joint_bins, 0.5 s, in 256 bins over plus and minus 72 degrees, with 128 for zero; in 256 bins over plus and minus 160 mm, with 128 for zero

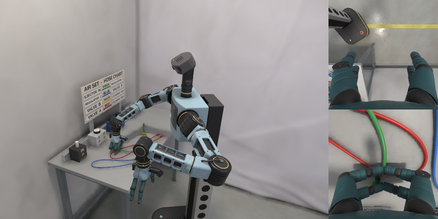R joints 52 43 -75 88 -118 77 163, 476 -219 11, 0 -1 -100, 47 88 0, 0, tips 19 -7 109, 19 7 109, -19 5 106, -19 -5 105. L joints 125 107 -117 129 -94 101 84, 318 411 239, 0 0 -100, 50 87 0, 112, tips 19 66 131, 19 -66 131, -19 -66 131, -19 66 131. Torso joints 806. Base. Camera 357 1159 971, -14 -90 -42, -99 14 4

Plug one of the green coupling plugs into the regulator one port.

128 128 128 128 128 128 128 0 128 125 132 128 133 134 128 134 133 128 123 133 128 128 128 128 128 128 128 255 128 128 128 128 128 128 128 128 128 128 128 128 128 128 128 128
